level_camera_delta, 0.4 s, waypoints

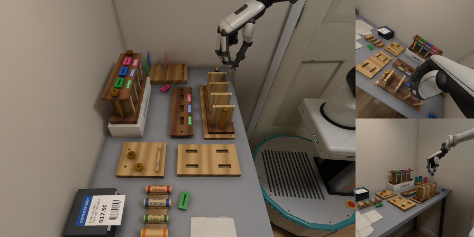R 187 388 627, 6 99 -14, -100 5 -5, 0, tips 22 55 176, 33 75 177, 9 74 178, -14 60 81, -30 55 76. Base. Camera 620, -2 73 68, 100 3 0

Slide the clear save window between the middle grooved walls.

R500502500502502504500t503522492i498491496m498489494r500500499l501500501 B500500500
